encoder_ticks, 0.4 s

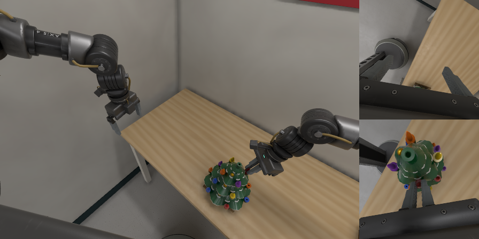R joints 77 44 -95 109 -64 -1 49, 450 -206 218, -8 34 -94, 97 23 0, 11. L joints 114 38 -126 110 -64 11 49, 501 300 338, 0 0 -100, 94 -34 0, 110. Torso joints 939. Base. Camera 128 16 813, 66 13 -74, 19 -98 0
2920,2546,970,3289,1318,2041,2611,11,3345,2478,614,3298,1317,2172,2601,110,939,0,0,2048

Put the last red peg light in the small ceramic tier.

2918,2546,970,3288,1319,2039,2610,22,3345,2478,614,3298,1317,2172,2600,110,939,0,0,2048
